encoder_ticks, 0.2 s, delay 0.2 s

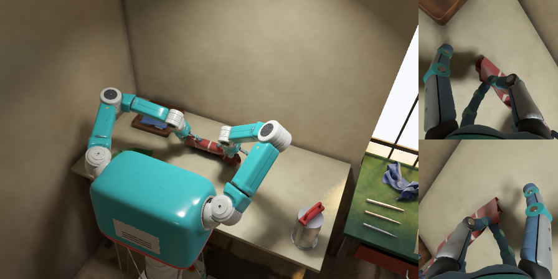R joints 122 44 -118 112 -102 50 96, 511 -126 113, 47 0 -88, -88 -2 -47, 0, tips 0 -3 122, 76 0 122, 0 10 122, -85 0 118. L joints 95 50 -85 113 -112 75 88, 509 128 112, 46 0 -89, 89 0 46, 0, tips 0 8 121, 75 0 122, 0 -5 119, -75 0 122. Torso joints 333. Base. Camera -684 -557 1460, 64 30 -71, 43 -90 0
3437,2548,711,3320,887,2621,3144,0,0,-3,122,76,0,122,0,10,122,-85,0,118,3133,2612,1085,3329,768,2906,3052,0,0,8,121,75,0,122,0,-5,119,-75,0,122,333,0,0,2048

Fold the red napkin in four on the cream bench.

3454,2551,701,3390,849,2628,3222,0,0,17,107,76,0,122,0,-18,101,-85,0,118,3128,2620,1085,3400,751,2931,3111,0,0,-9,109,75,0,122,0,16,103,-75,0,122,333,0,0,2048
